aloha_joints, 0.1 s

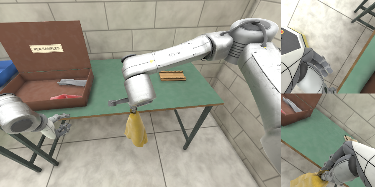R joints 92 42 -82 122 -123 86 -77, 498 -22 981, 1 0 -100, 100 1 1, 0, tips 17 44 135, 26 58 137, 8 53 136, -11 47 60. L joints 37 82 -51 121 -111 57 26, 525 309 901, 79 -36 -50, 46 -20 87, 35, tips 14 -25 134, 26 -76 136, 7 -76 135, -11 -43 71. Torso joints 715. Base. Camera 134 -9 1420, 72 -9 -69, -12 -99 0
[0.654, 1.440, -0.889, 2.104, -1.930, 0.999, 0.460, 0.34, 0.014, -0.025, 0.134, 0.026, -0.076, 0.136, 0.007, -0.076, 0.135, -0.011, -0.043, 0.071, 1.611, 0.726, -1.433, 2.132, -2.148, 1.507, -1.349, 0.00, 0.017, 0.044, 0.135, 0.026, 0.058, 0.137, 0.008, 0.053, 0.136, -0.011, 0.047, 0.060, 0.715, 0.000, 0.000, 0.000]

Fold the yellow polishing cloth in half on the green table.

[0.654, 1.436, -0.891, 2.101, -1.933, 0.999, 0.460, 0.34, 0.014, -0.024, 0.134, 0.026, -0.077, 0.136, 0.007, -0.077, 0.135, -0.011, -0.043, 0.071, 1.607, 0.725, -1.435, 2.133, -2.153, 1.507, -1.346, 0.00, 0.020, 0.071, 0.124, 0.022, 0.043, 0.130, 0.005, 0.041, 0.129, -0.011, 0.047, 0.060, 0.736, 0.000, 0.000, 0.000]
